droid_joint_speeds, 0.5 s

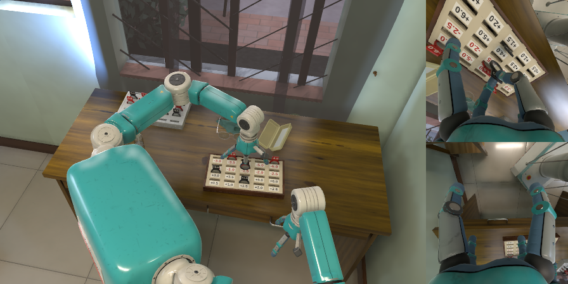R joints 75 71 -42 119 103 -108 -23, 397 -278 181, 0 0 -100, 0 100 0, 126, tips 0 -73 123, 72 0 123, 0 72 123, -72 0 123. L joints 96 39 -73 89 -84 91 -59, 488 88 114, -1 1 -100, -63 -77 0, 0, tips 0 6 123, 77 0 121, 0 -7 123, -85 0 118. Torso joints 302. Base. Camera -80 -592 1197, 35 56 -75, 85 -53 0

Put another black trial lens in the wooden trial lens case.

[0.00, 0.00, 0.00, 0.00, 0.00, 0.00, 0.00, 0.00, 0.000, 0.000, 0.000, 0.000, 0.000, 0.000, 0.000, 0.000, 0.000, 0.000, 0.000, 0.000, -0.04, -0.03, -0.03, -0.02, -0.04, -0.04, 0.01, 1.00, 0.000, 0.000, 0.000, 0.000, 0.000, 0.000, 0.000, 0.000, 0.000, 0.000, 0.000, 0.000, 0.000, 0.000, 0.000, 0.000]
